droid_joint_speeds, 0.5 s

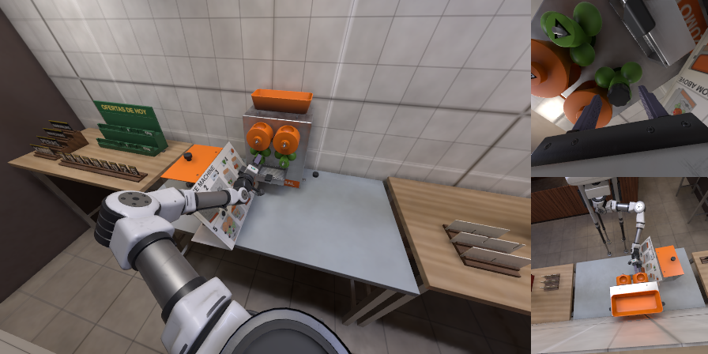R joints -70 99 125 99 50 -42 146, 896 230 228, 100 -3 1, 2 47 -88, 65. Torso joints 676. Base. Camera 252 21 716, 74 19 -65, 24 -97 0

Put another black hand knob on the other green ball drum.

[-0.08, 0.02, 0.01, 0.11, 0.02, -0.04, 0.01, 0.35, 0.000, 0.000, 0.000, 0.000]
